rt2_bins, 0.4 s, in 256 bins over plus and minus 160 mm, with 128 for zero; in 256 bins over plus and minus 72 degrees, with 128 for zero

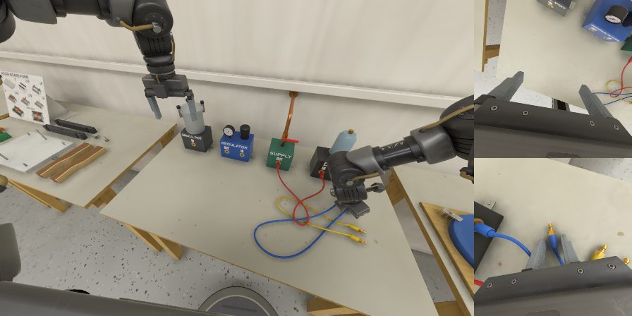R 488 -393 867, 23 -50 -83, -90 -43 1, 30. L 576 262 1170, 0 0 -100, 0 -100 0, 110. Base. Camera 132 9 1431, 71 8 -70, 11 -99 0

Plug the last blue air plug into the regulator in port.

0 128 128 128 128 128 128 254 128 128 128 128 128 128 0 128 128 128
